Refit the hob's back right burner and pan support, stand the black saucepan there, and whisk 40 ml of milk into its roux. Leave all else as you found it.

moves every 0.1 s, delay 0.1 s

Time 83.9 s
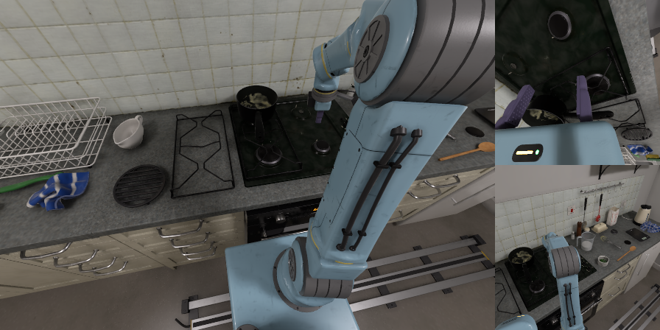C552 R561601381514599507484510402072e544518303

hold
B500498500
B500492500
B500484500
B500476500
B500469500
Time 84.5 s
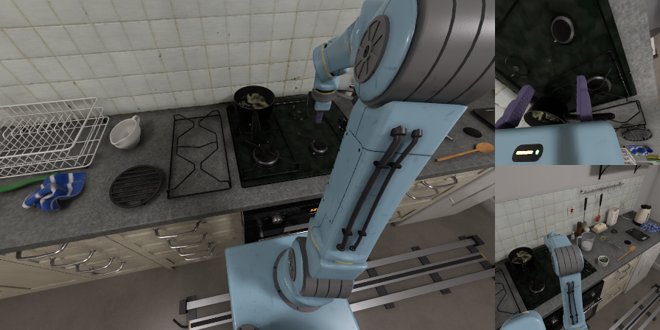C552 R561601381515599507484510402072e544518303

B500462500
B500456500
B500450500
B500444500
B500441499
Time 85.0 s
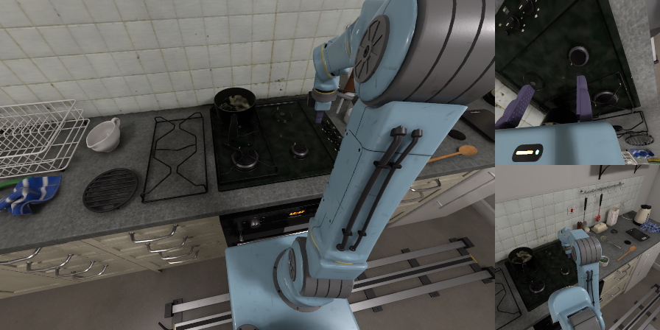C552 R561601381514599507484510402072e544518303

B500437499
B499434500
B499431500
B501431500
B501432500
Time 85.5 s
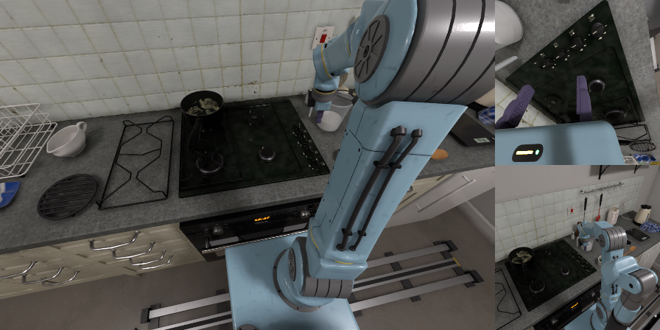C552 R561601381514599507484510402072e544518303

B499432500
B499434500
B500436500
B500440499
B500443499
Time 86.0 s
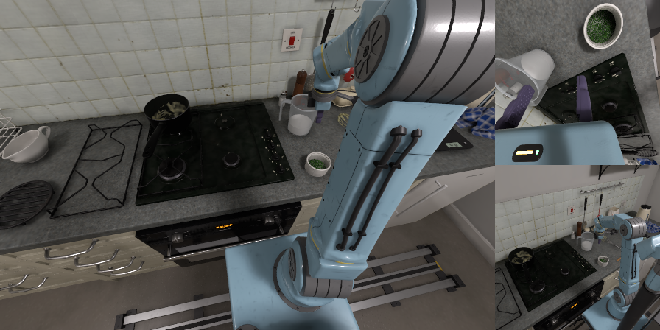C552 R561601381514599507484510402072e544518303

B500448500
B500455500
B500461500
B500467500
B500474500
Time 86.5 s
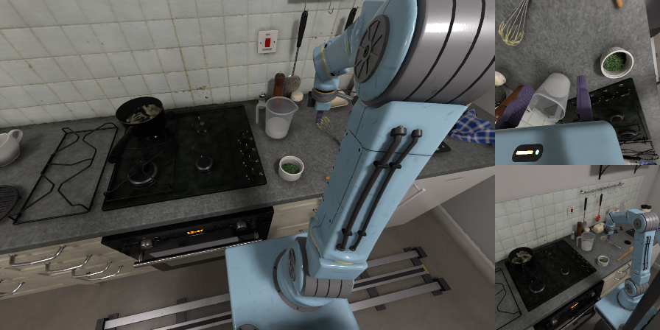C552 R561601381514599507484510402072e543518303

B500481500
B500490500
hold
hold
hold
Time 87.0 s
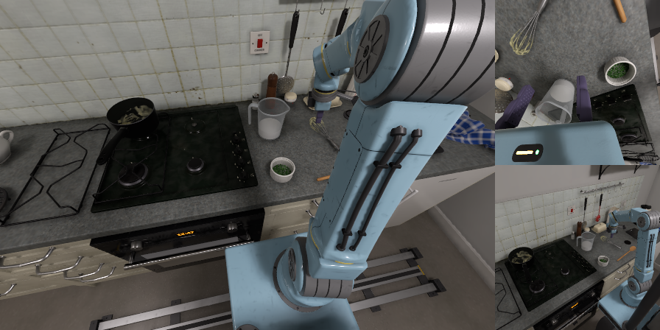C552 R561601381514599507484510402072e544518303

hold
R507500505501499498500
R515500512502497496500
R526501521503494494500
R535502527504492491500
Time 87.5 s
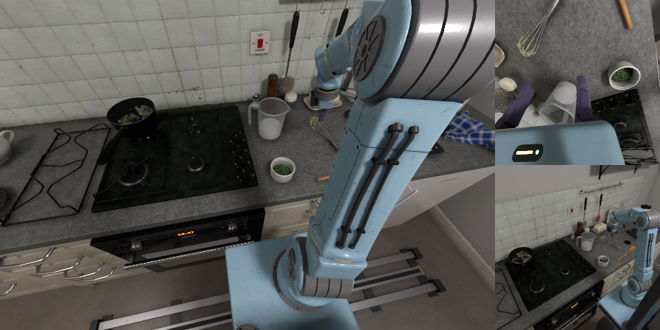C552 R567601386519598511489513401072e545519307

R543505534504490489500
R548510538503488488500
R549518539501487487500
R547524536500486488500
R545530535498485488500
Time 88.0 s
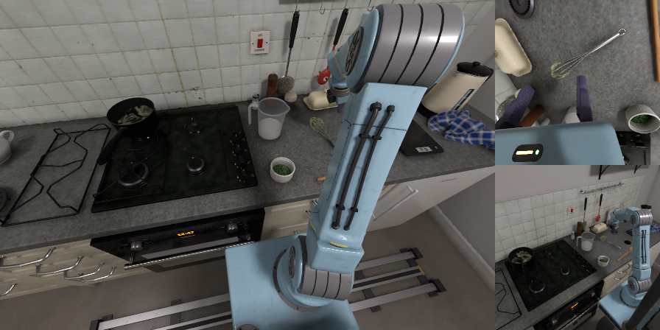C552 R592608405536591520514516402072e551528324

R543534533497485489500
R542536534498484489500
R543533534499484489500
R545530536500484489500
R545527537501484489500
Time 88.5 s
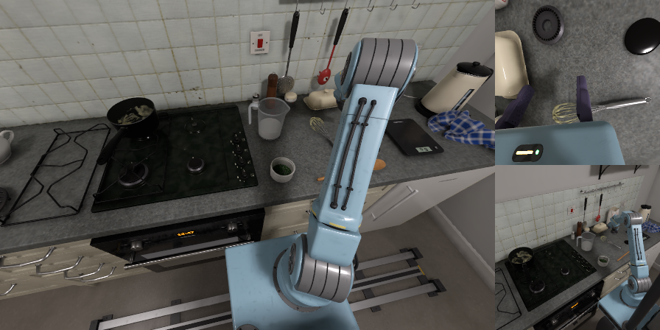C552 R615626424547583529544506410072e562544344

R541523534501485489500
R536519529502488491500
R526512522502491493500
R518508515502493495500
R507504508501496497500
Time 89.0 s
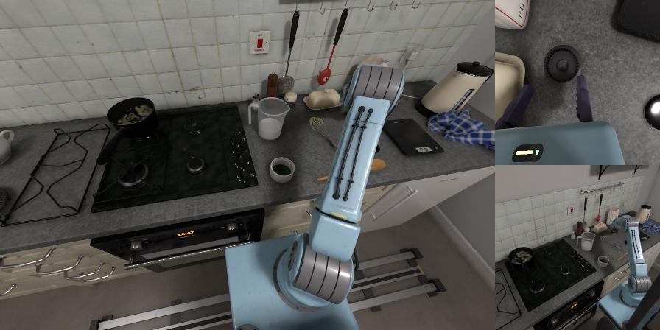C552 R632635438552575541561500421072e572559353

hold
hold
R500500500
R501501500
R504503502
R508507505
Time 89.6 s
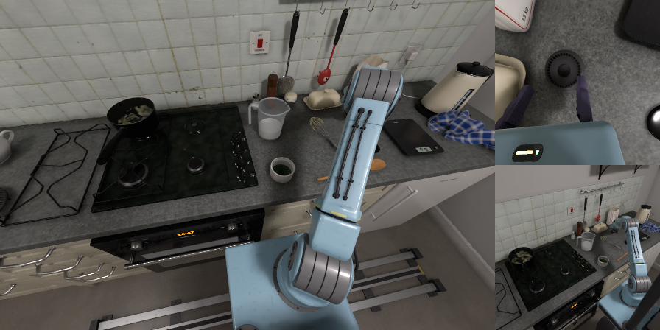C552 R633635438552575541562500422072e573560353

R512510507
R514512508
R511512507
R507511504
R503509502
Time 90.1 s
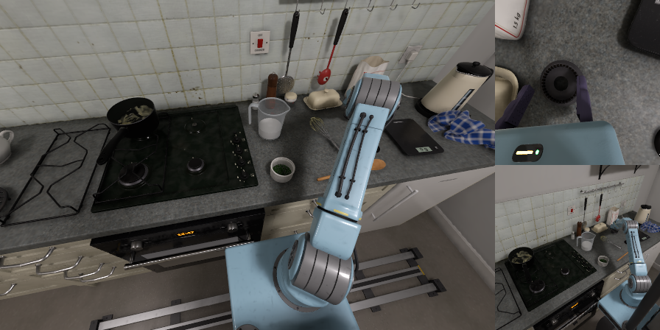C552 R639641442552575541562500422072e578568356

R501509500
R500506500
hold
hold
R500500500500500500487
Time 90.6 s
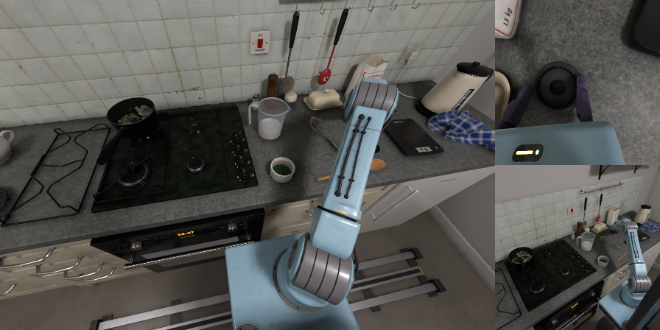C552 R639644442552575541562500422072e578569357

hold
hold
R500501500
hold
hold
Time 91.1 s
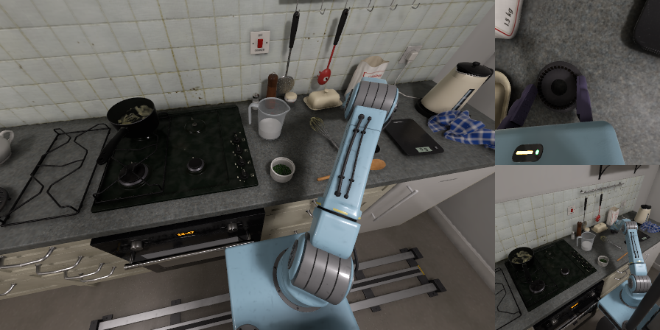C552 R639643442552574541562500422065e578569357

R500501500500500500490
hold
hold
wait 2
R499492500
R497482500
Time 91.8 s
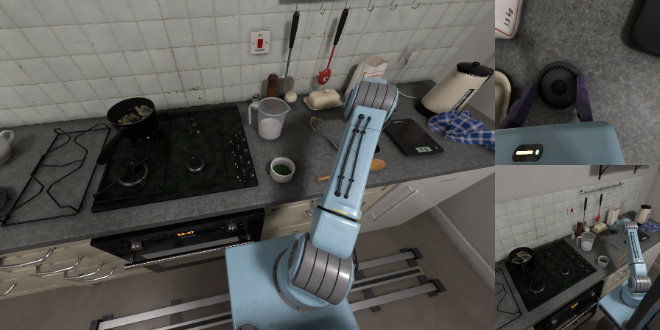C552 R639643442552575541562500422065e578568356

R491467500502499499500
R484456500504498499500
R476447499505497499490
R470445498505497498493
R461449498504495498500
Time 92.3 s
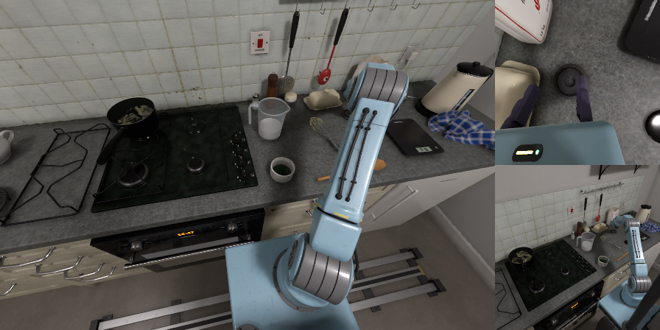C552 R631622442552571548565503424058e570552348

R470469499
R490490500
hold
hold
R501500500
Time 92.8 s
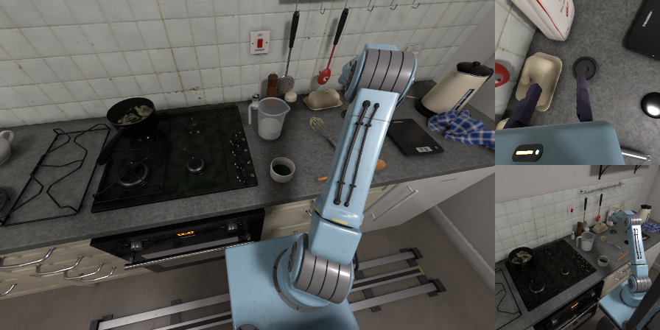C552 R621611441551569551568504427058e566547345

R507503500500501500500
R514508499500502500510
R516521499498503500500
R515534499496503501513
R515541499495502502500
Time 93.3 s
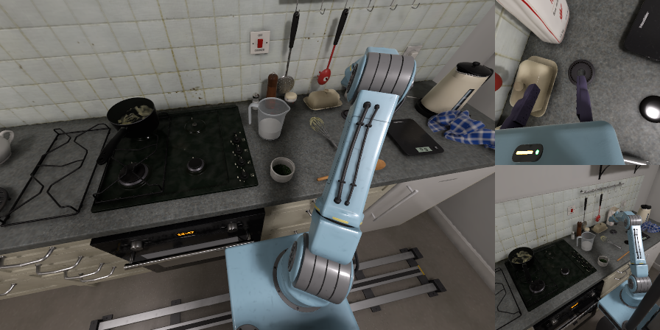C552 R627617441553570548565503424072e569552349

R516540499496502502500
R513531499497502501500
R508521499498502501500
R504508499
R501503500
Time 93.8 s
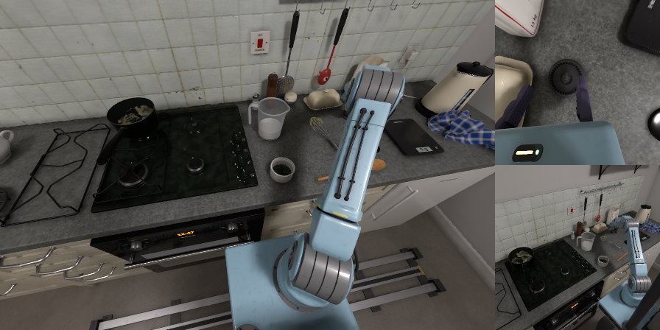C552 R633633441552574542562500422072e574561353

hold
hold
R503506502
R506513503
R506518504
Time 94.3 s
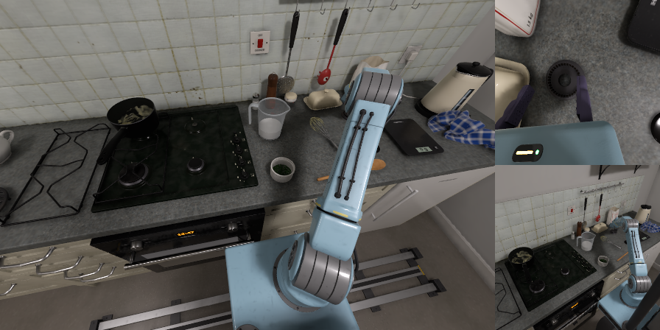C552 R635637441552574542562500422072e575563354

R505517503
R503515502
R501513500
R500507500
hold
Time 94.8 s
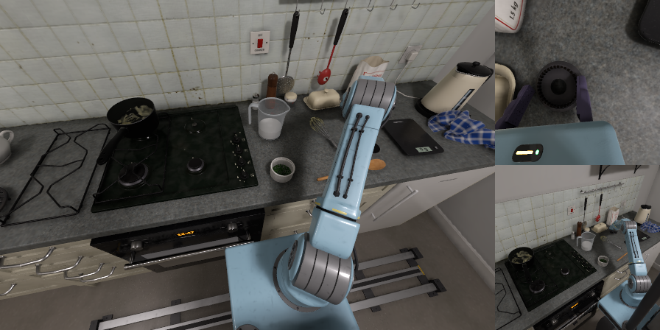C552 R636644442552574542562500422072e576568357

hold
R500500500500500500487
hold
hold
hold
hold
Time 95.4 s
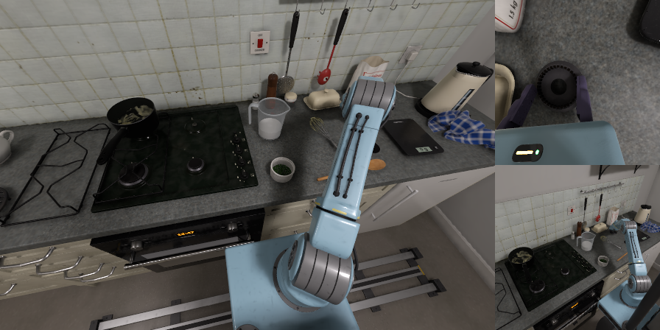C552 R636644442552574542562500422065e576568357

hold
R500501500499500500490
hold
hold
hold
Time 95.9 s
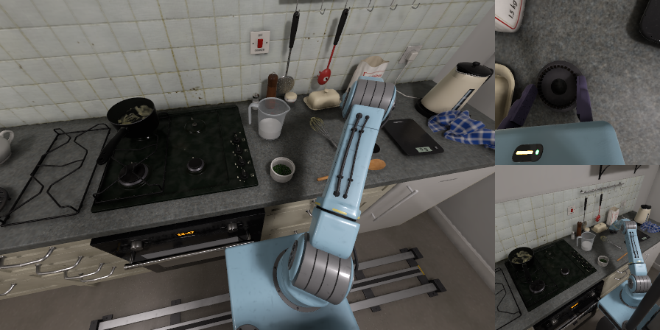C552 R636644442552575542562500422065e576568357

hold
R499492500500500500500
R498481500
R492467500502499499500
R485456499504498498500
R476448499505497498500
